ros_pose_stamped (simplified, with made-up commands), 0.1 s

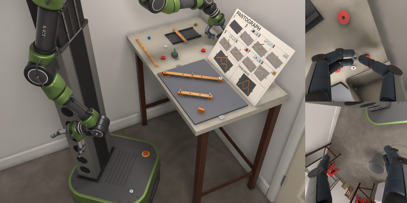R -81 -237 718, -52 -11 -85, 85 -6 -52, 126, tips 0 -75 146, 12 74 147, -12 74 147. L 454 602 844, 4 1 -100, 99 9 4, 8, tips 0 14 129, 12 -11 131, -12 -12 130. Base. Camera 608 -1019 1869, -23 69 -69, 96 29 -4
right_pose: {position: {x: -0.0814, y: -0.2373, z: 0.7182}, orientation: {x: -0.689, y: -0.670, z: 0.236, w: 0.148}}
right_gripper: {position: 0.1261}
right_thumb: {thumb_x: 0.0000, thumb_y: -0.0748, thumb_z: 0.1456}
right_index: {index_x: 0.0115, index_y: 0.0736, index_z: 0.1467}
right_middle: {middle_x: -0.0115, middle_y: 0.0736, middle_z: 0.1467}
left_pose: {position: {x: 0.4537, y: 0.6020, z: 0.8445}, orientation: {x: 0.673, y: 0.740, z: 0.019, w: 0.012}}
left_gripper: {position: 0.0083}
left_thumb: {thumb_x: 0.0000, thumb_y: 0.0135, thumb_z: 0.1286}
left_index: {index_x: 0.0115, index_y: -0.0114, index_z: 0.1306}
left_middle: {middle_x: -0.0115, middle_y: -0.0123, middle_z: 0.1302}
base: {forward: 0.0000, left: 0.0000, turn_left: 0.000}

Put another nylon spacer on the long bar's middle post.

right_pose: {position: {x: -0.0814, y: -0.2373, z: 0.7181}, orientation: {x: -0.689, y: -0.669, z: 0.236, w: 0.148}}
left_pose: {position: {x: 0.4535, y: 0.6025, z: 0.8472}, orientation: {x: 0.673, y: 0.740, z: 0.018, w: 0.012}}
left_gripper: {position: 0.0066}
left_thumb: {thumb_x: 0.0000, thumb_y: 0.0125, thumb_z: 0.1285}
left_index: {index_x: 0.0115, index_y: -0.0108, index_z: 0.1308}
left_middle: {middle_x: -0.0115, middle_y: -0.0116, middle_z: 0.1298}
base: {forward: 0.0000, left: 0.0001, turn_left: 0.000}
